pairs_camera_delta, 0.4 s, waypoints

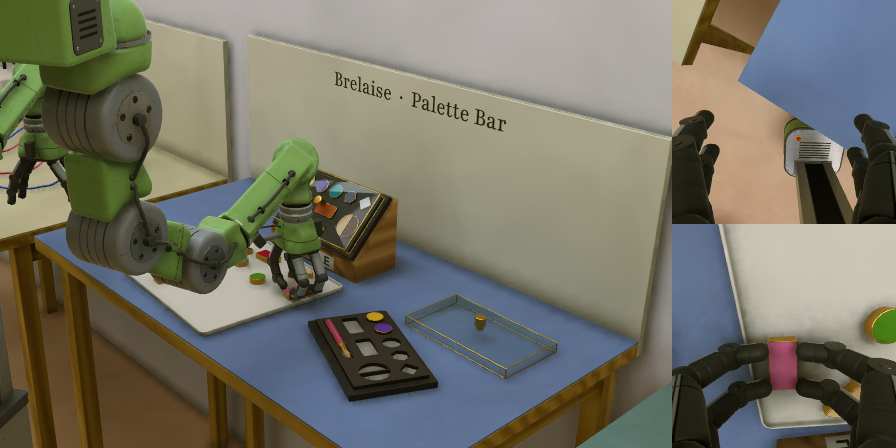R -73 126 1679, 0 92 38, -55 -32 77, 21, tips 19 -20 130, 18 18 130, -18 18 131, -18 -19 131. L -586 -50 1837, -1 92 38, 96 11 -25, 126, tips 18 74 147, 18 -74 147, -18 -74 147, -18 74 147. Base. Camera 772, 1 -92 -38

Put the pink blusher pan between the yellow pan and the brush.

R: position x=+2 y=-19 z=-11 rotation rx=-0.1 ry=+0.1 rz=+0.1 grip=-15 thumb thumb_x=+0 thumb_y=+5 thumb_z=-2 index index_x=+0 index_y=-9 index_z=-4 middle middle_x=+0 middle_y=-9 middle_z=-4 ring ring_x=+0 ring_y=+9 ring_z=-5 | L: position x=+1 y=+0 z=+0 | base forward=+0 left=+0 turn_left=+0.0
